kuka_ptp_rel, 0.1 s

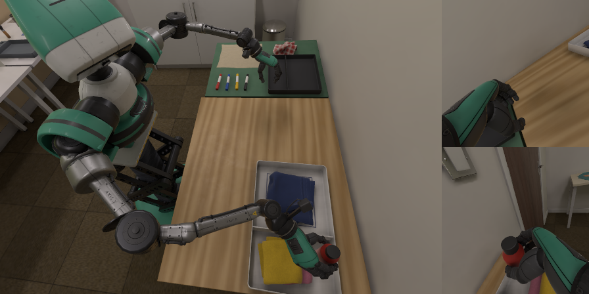R joints 77 44 -83 70 18 -58 149, 743 -355 168, 77 15 -62, 19 -98 -1, 43, tips 15 19 124, 21 76 125, 4 77 125, -13 74 121, -27 73 109. L joints 56 78 -54 100 74 -46 23, 555 372 176, 7 -14 -99, -100 4 -8, 39, tips 15 -20 124, 21 -74 125, 4 -74 126, -13 -75 122, -27 -76 110. Torso joints 251. Base. Camera 530 -492 876, -17 55 -82, 98 15 -10

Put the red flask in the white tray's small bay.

R: PTP_REL {A1 0.03, A2 -1.50, A3 0.19, A4 -2.65, A5 -0.01, A6 0.21, A7 -0.01}
R: GRIP(27.7)
